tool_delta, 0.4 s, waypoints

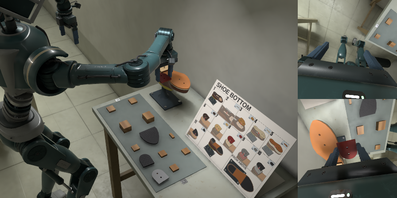R 65 848 1204, 0 100 1, -86 0 -52, 54. L -391 761 1417, 0 100 0, 68 0 -73, 110. Base. Camera 1077, 0 63 78, 100 0 0

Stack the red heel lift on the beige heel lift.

R404436498501500500491 L500500500500500500500 B500500500
